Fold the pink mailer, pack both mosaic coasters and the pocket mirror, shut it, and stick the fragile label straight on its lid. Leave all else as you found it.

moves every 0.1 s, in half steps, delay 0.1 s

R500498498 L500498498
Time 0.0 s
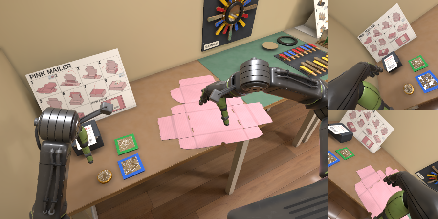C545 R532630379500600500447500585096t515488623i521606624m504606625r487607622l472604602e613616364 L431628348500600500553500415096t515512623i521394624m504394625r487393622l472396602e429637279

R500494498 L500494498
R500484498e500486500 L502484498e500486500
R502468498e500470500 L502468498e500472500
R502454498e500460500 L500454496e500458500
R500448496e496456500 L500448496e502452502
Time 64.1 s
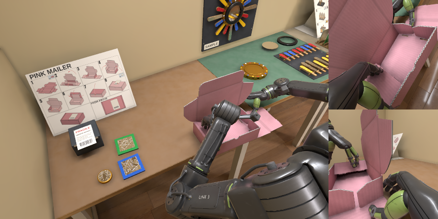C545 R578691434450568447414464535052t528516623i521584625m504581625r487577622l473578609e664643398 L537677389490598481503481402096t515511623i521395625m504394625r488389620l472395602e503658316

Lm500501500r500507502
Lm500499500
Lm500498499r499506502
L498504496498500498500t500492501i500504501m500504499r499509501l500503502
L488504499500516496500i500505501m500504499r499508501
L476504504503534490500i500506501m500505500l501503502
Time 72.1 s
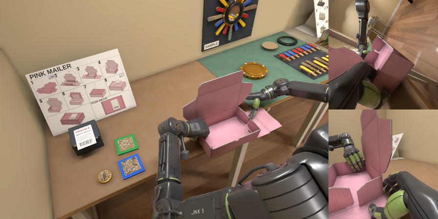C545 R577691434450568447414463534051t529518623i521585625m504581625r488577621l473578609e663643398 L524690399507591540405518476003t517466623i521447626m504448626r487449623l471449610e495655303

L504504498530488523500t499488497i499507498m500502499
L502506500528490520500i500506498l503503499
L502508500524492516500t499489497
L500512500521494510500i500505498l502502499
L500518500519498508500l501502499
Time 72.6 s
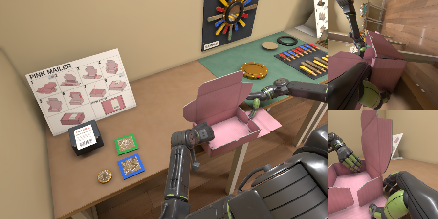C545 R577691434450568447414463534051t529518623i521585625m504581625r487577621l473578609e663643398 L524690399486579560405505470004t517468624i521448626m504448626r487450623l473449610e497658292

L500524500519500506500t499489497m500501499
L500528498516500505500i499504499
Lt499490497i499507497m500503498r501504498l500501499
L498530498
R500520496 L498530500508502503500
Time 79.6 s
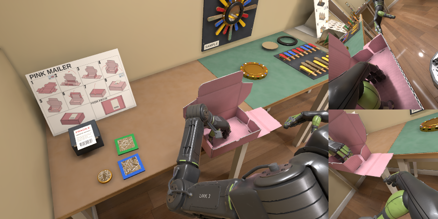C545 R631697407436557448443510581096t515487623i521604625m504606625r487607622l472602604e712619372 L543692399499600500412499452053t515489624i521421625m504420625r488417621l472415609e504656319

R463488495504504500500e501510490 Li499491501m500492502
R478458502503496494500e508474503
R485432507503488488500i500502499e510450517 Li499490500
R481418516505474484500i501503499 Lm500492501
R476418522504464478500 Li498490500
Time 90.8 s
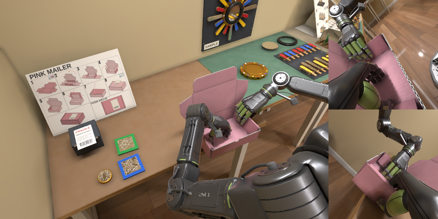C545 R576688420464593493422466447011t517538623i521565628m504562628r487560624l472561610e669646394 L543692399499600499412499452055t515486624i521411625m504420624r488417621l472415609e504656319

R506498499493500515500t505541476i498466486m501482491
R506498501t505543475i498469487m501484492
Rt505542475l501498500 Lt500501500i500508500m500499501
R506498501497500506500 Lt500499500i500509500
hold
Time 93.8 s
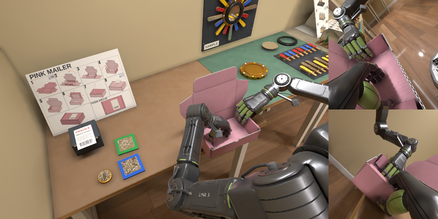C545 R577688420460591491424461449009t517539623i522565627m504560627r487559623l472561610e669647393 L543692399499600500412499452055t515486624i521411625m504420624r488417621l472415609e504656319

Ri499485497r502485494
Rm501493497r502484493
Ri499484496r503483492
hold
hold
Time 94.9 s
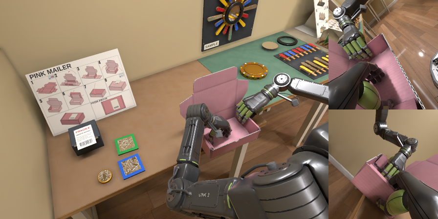C545 R577688420460591491423461449005t517538624i520558625m504556626r487556622l472559609e669647393 L543692399499600500412499452055t515486624i521411625m504420624r488417621l472415609e504656319

Rl501497499
hold
Rt504540477i501478492m499489494 L493518491
Rt503533483i501483494m499491495r500495498 L493512491
R502498502497500506500t501526489i502487497m499494497r500496498l500499500 L493506491
R500498504507504505500t500520492i501490498m500495498 L494504497
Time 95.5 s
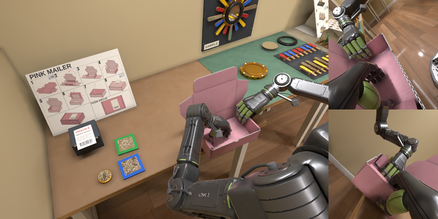C545 R577688420460591492423462448005t517538624i520559625m504556626r487556622l472559609e669647393 L543692399498600499412498452056t515486624i521412625m504419625r488417621l472415609e504656319

R499498508518508504500t500517494i501492498m500496498r501497499 L492506503
R493500517526508504500t498515495i500492498m500496498 L489506513
R488502527528508503500t497513495i500494498 L484506522498498504500
R485502535528508501500t495512496i500494499m501496498r500496498 L483506530498496502500
R482502542530508501500t495510497i500495499l501498499 L481506536
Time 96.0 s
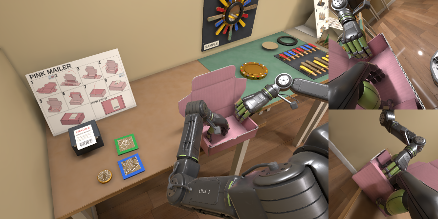C545 R575688424461591511420472447006t519538624i522559626m504558627r487557623l471559610e672646392 L541692403497600498413497451054t515486624i521415625m504419625r488417621l472415609e504655322

R480502544530508501500 L479506538498496504500
R482502542530508499500t495509497m500496498 L479506536
R485502537532510497500t496508497 L483506532498498502500
R487502531532510499500l502498500 L484508528498498502500
R490502523530510499500i499496499l502499500 L488506519
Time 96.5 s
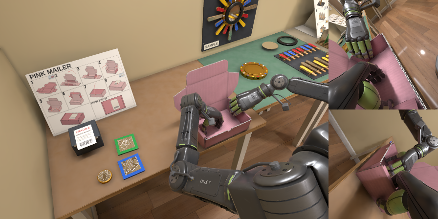C545 R570688435465586537416488447006t517538624i522559627m504558626r487558623l472559609e669646394 L538692413498600498414497449054t516487624i521416625m504419625r488417621l472415609e506651331

R493504515530510499500 L489506509498498504500
R497506506524506502500l500499499 L492506503
R500510502516504505500
R502514500515502507500t499508498l499500500
R502518500515500507500
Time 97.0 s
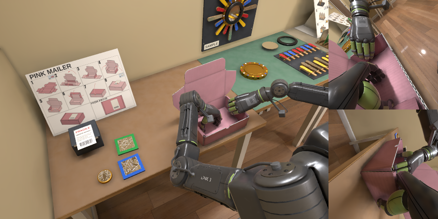C545 R569689438466576555413497450006t515538624i521559626m504558626r486558623l472559609e670648392 L537692416497600498414496448054t516487624i521415625m504419625r488417621l472415609e507650334

R504520500513500507500
R504520500512500505500
R504522500508500503500
Rt501507498i499493498r501496499l501499500
hold
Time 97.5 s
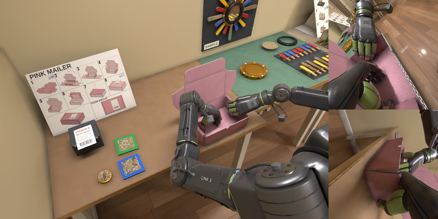C545 R568689438463570561413496451006t515537624i521558626m504558626r487557623l472559609e672649389 L537692416497600498414496448054t516487624i521415625m504419625r488417621l472415609e507650334

hold
hold
R506526499514500505500i500495498
R506530497521500506500t500507498
R508532497516498505500t500506498i500496498
R508534497512498503500
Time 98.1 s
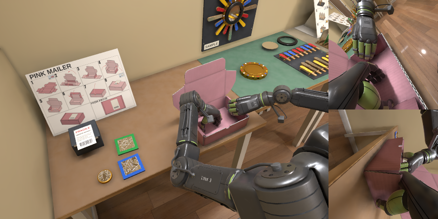C545 R568689438462567564413496451006t517536625i521557626m504557626r487557623l473558609e672650388 L537692416497600498414496448054t516487624i521415625m504419625r488417621l472415609e507650334

hold
Ri500496499
hold
hold
Rt499506499
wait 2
R508540497516498505500
R510544497521498506500
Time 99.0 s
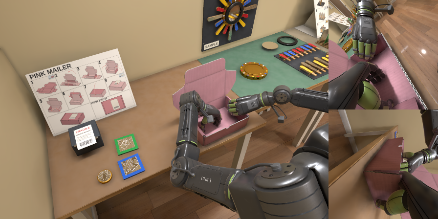C545 R568689439462567564413496451006t517536625i521557626m504557626r487557623l473558609e672650388 L537692416497600498414496448054t515487624i521415625m504419625r488417621l472415609e507650334

R510546495
hold
R510546495518496504500
R510546495518496504500
hold
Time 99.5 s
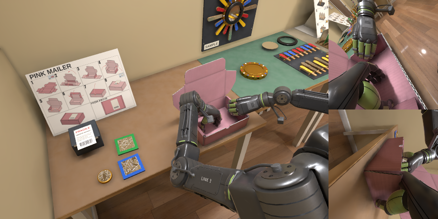C545 R568689439461565565412496452006t517535625i521556626m504557626r487557623l473558609e673651387 L536692415497600498414496448054t515487624i521416625m504418625r488417621l472415609e507650334

hold
hold
Rt499516494i499492497m500495498r501495498l500499500 L500484500t500503501i500500501m500498501r500498501l500498500
Rt501531486i499484493m500491496r501493497 L504460500498498502500t500512501i500491501m500489501r500490501l500493498
R510546495t504543474i498476488m501487493r501492496l500498499 L506440499500488500500t500522500i500484501m500479501r500483500l499484495
Rt505543474l500498499 L501438492502474498500t500523498i500483499m500479499r500480499l500485495
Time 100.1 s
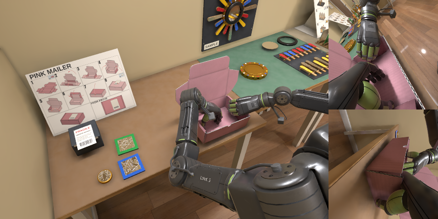C545 R568689439461565566412497452004t517537625i522556625m504555625r488554622l473557609e673651387 L537686415496600498415496447065t515492625i521411626m504412626r487411623l472411608e507649334

Rt505543474i497476488 L490438483504452496500t500520496i500488498m500486499r500486499
L478444476505432493500t502523494i500493498r500492499l500495497e485526447
L480452476507420493500t501518494e497534446
L482462480508414495500t501520493r500499500e510534455
L489478487508412499500t498521492e529536469
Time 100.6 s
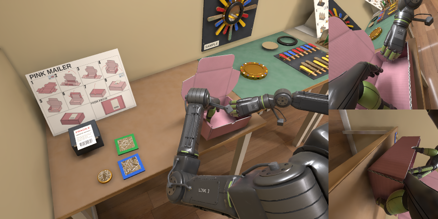C545 R567689438458562567414496449003t518539624i522557626m505556625r488553621l473556608e673651386 L536673411501600503455503411094t519503625i521395624m504394626r487393621l472398604e504654324

L497494494508412501500t497521492e553538483
L508508501508414501500t496516493
L513512507508420499500t499509495e549520512
L516514505504436500500t503508496e522504518
L512510505502454500500t506506498e508496519
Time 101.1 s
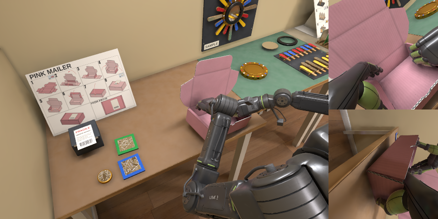C545 R567689438458562567414497449003t518539624i522557626m506556625r488553621l473556608e673651387 L535672411497599511530511405096t509517620i521394624m504394626r487393622l472398604e515662321

L512508503502476500500t508507498e507496511
Lt510506498
L506504499498498500500t509506498
Lt509506498
Lt508506498
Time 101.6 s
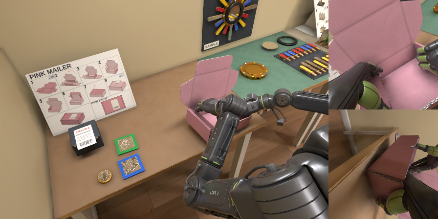C545 R567689438458562567414497449003t518539624i522557626m506556625r488553621l473556608e673651387 L536673411495599511544512411096t514515622i521394624m504394626r487393622l472398603e516661323

Lt506506498
Lt503500500i500502501m500502500r500503500l500503502
L502502500490502499500t499487502i500512501m500512500r500512500l500511505e491490515
R512542503512504497500 L496500500476506500500t498487502r500512500e479472534
R510542501515502493500 L488502499468508499500t498486501i500512500m500511500r500512500l500509504
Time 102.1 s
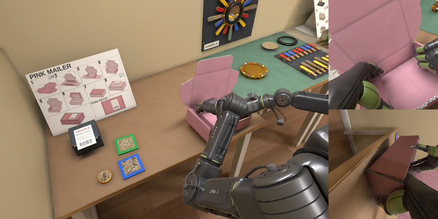C545 R567689438458562567414497449003t518539624i522557626m506556625r488553621l473556608e673651387 L537673411496600507543508410092t517508624i521402626m504401626r488399621l472404607e516661325

R508542499517502490500 L484506497467508495500i500510500m500512500r499513500l500510502e485474529
R506542497519502492500 L482508496469508493500i500512500m500512500r499513500
R506542497521500492500 L479510494471508493500i500511500m500512500r499513500l500505500e482476520
R508542497521500492500 L481510494471510493500t499497499i500504500m500505500r500506500l500503500e476470518
R508542497524500494500 L481510494471512493500t499491500i500504500m500505500r500505500l500503500e478470518
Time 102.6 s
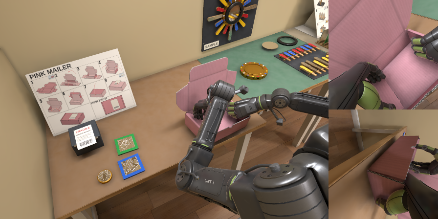C545 R567689437465560572414510450003t518538624i522557626m506555625r488553621l473556608e671654385 L532674408500598479535480409062t515496625i521419626m504418626r488416621l473416609e511653333

R508542499522500498500 L480510496477532492500t500489500i500502500r500504500
R508542499520500500500 L479510494483558493500t500500499m500501500
R510542499520498502500 L479506492487576493500t501482497i500511498m500506498
L481502492488582495500t503466492i500519496m500510497
L484504495495580492500t500498500i500498500m500499500
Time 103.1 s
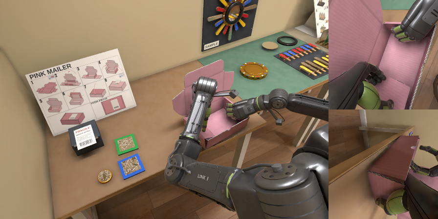C545 R566689437470559575415518451003t518538624i522556626m506555625r488553621l473556608e668656384 L527676405490592463490462408041t515482624i521427625m504424625r488423621l473419609e504647334

L486506501507578487500r499498501
L488508501515578483500r499497501
L490508501516576480500
L490508501522560474500r500499500
L492510501527536465500r500501500
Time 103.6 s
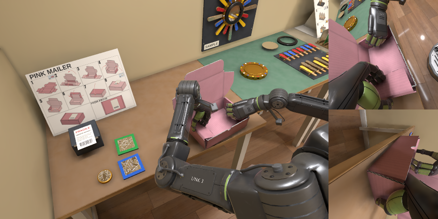C545 R566689437470559575415518451003t518538624i522556626m506555625r488553621l473556608e668656384 L523677405482597483428476436048t515485624i521422625m504422625r487420622l473419609e497644331

L492510499529520461500r500501500
L492508499529516461500
L496506502520510472500t500499500
L498504504509504487500
L502500504
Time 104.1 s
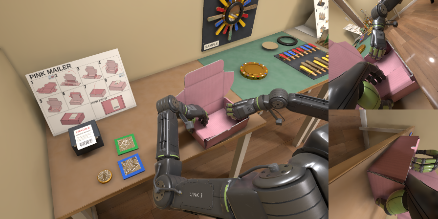C545 R566689437470559575415518451003t518538624i522556626m506555625r488553621l473556608e668656384 L522680405511599507416513447049t515486624i521422625m504421625r487421622l473419609e495649320

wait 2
Lt500498500m500501500
hold
L504502504
hold
Lt500497500
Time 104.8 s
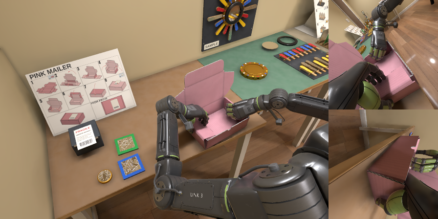C545 R566689437470559575415518451003t518538624i522556626m506555625r488553621l473556608e668656384 L522680406511599507416513448049t515486624i521422625m504421625r487421622l473419609e496650320

L502500504
hold
hold
hold
R508536501508498503500t503540477i497477489m499489495r501496499 L492484499502504496500
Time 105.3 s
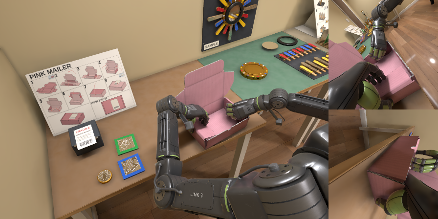C545 R566689437470559575415518451003t518538624i522556626m506555625r488553621l473556608e668656384 L522680406511599507416513448048t515485624i521422625m504422625r487421622l473419609e496650320

R504532502500498498500t501533483i498481492m499491496r500497499 L483468493501506490500
R500524504491500495500t501526488i498485494m499493497r500499500l500501501 L473466490501500486500
R496516504485500491500t500521492i497489496m500495498 L467476487496488480500
R498516504489500491500t499518494i495491497m500497499 L456490482487472471500
Rt500516495i498492497 L446500477480458462500t500501500
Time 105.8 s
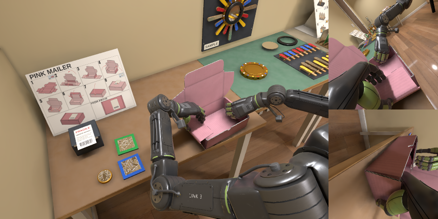C545 R566690437472567569416517449004t517536624i523556626m504554624r488552621l473556609e666654387 L518673404521597507418522447047t515483624i521422625m504422625r487421622l473419609e493648318

Rt501514496i499493498m500498500l500499500 L439504471478450456500
Rt501513496i499494498 L437504471476446454500
Rt501512496i500495498r500500501 L441512487476448456500t500501500
R502512500 L447524509480452458500
Rt502511497 L455540536482456459500
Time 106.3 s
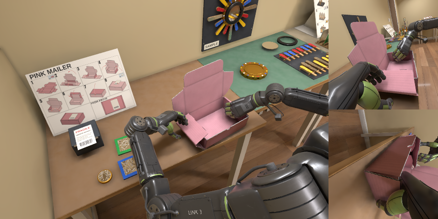C545 R566690438472568568416518449005t515535625i521556626m504554625r488553621l473556609e665653388 L503674398555583506462532413047t515484624i521422625m504422625r487421622l473419609e492652306

Ri500495499m500498499r500498499 L463548554484458459500
Ri500496499 L483542558487466469500
L509534553490474479500
R502512500500502498500t502511497r500499500 L538522545493484487500
L556512539493490493500
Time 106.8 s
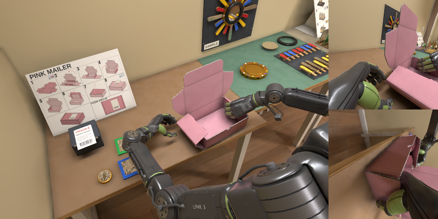C545 R565690438472568568416518448005t515535625i521556626m504554625r487552622l473556609e665653388 L497684410575563519503525403048t515484624i521422625m504422625r487421622l473419609e498654315

L557508533496494496500
Rt502510497 L548506526498496498500
L527502514
L510500503
hold
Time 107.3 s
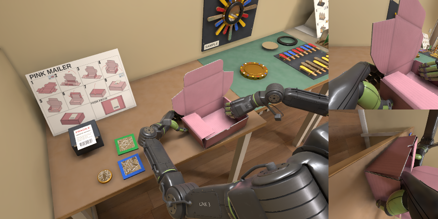C545 R565690438473568568416517449005t516535625i521556626m504554625r487552622l473556609e665653388 L509686418577560521510521403048t514485624i521422625m504422625r487421622l473419609e504657317

L502500500t501499500
Lt501495500i500505500m500505500r500505500l500504500
L508500501
L514502501i500505500m500505500r500505500l500504500
L514502501t501495500i500499500m500503500r500503500l500504500
L512502499
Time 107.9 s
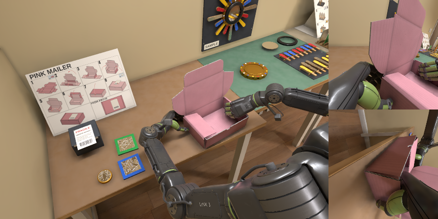C545 R565690438473568568416518449005t516535625i521556626m504554625r487552622l473556609e665653388 L510687418577560521510521403042t514483624i521425625m504427625r487426622l473423609e504658317

L510502495t501495500
L510504495t501496500i500503500r500504500l500504500
Lt502491498i500507499m500502499
Lt503485497i500511499m500504499
Lt503484497i500511499
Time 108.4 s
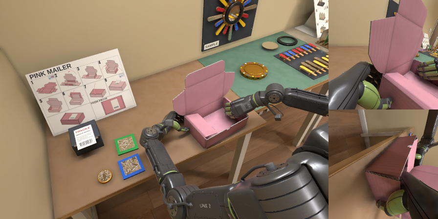C545 R565690438473568568416518449005t516535625i521556626m504554625r487552622l473556609e665653388 L510687418577560521510521403040t513481624i521423625m504429625r487430622l473428609e504658316

Lt503483497i500511499m500504500r500502500l500502500
Lt503484497i500511498r500503500l500503500
Li500511498m500504499r500503500l500503500
L502498500500500500500t504488498i500510498m500503499r500503500l500503500
hold
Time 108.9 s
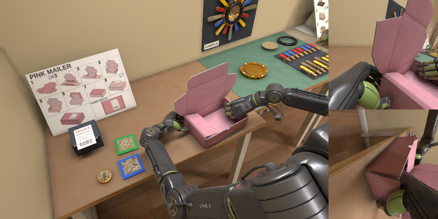C545 R565690438473568568416518449005t516535625i521556626m504554625r487552622l473556609e665653388 L510687417577561521510521403032t512477624i521426626m504432625r487434622l473431609e504658316

Lt504489498l500502500
Li500509499m500502500r500501500
L502498500500500500500
hold
Lt504490498i499510498m500503499r500502500l500502500
hold
Lt504490498
Rt503518495i499493498m501497499r500498499l500499500 Lt504494499i500506499m500499500r500497501l499498501
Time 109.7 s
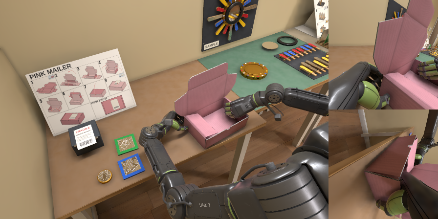C545 R565690438472568568416517449005t516535625i521556626m504554625r487552622l473556609e665653388 L510687418577561520509521403025t512472623i521429626m504435624r487438622l473436609e504658316

Rt504526490i499489496m501495498r501497498 Lt503508502i500495501m500488502r500486501l499488502
Rt505528488i499487495m501494497r501496498 Lt503522501i500483500m500476501r500476501l498478500
R502510498t505528488l500499500 Lt503526501i500480499m500480501r500474499l500475497
Rr500497499 Lt503524499i500484499m500484499
Lt502516498i500493499
Lt503510499l501497499
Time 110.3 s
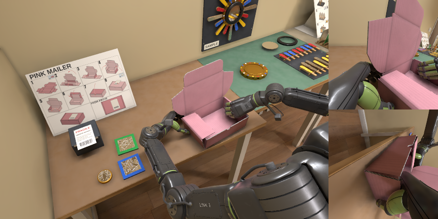C545 R566690438473568568416518449004t516536625i521556626m504554625r487552622l473554609e665653388 L510687418577561520509521403070t514496624i521410625m504413626r487410622l472409608e504658316

L500498498
L490498497t502502500
L473498492500498498500t501499500
L452496480t501497500
L436494464t499494501
